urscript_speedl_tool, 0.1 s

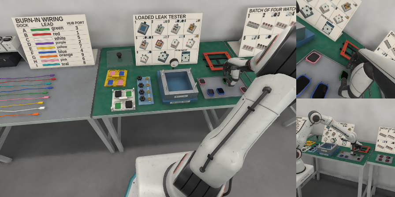R 473 651 618, -1 100 1, -1 -1 100, 25, tips 24 34 155, 24 99 157, 9 62 106, -14 57 94, -30 55 84. Base. Head -6 54. Camera 673, 0 81 59, 100 0 0

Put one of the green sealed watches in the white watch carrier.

speedl(in_tool([-0.011, -0.003, 0.037, 0.00, 0.00, 0.00]), a=5)
rq_move(206)
set_thumb([0.000, 0.000, 0.000])
set_index([0.000, 0.000, 0.000])
set_middle([0.000, 0.000, 0.000])
set_ring([0.000, 0.000, 0.000])
set_little([0.000, 0.000, 0.000])
set_base([0.000, 0.000, 0.00])
set_head([0.00, 0.00])
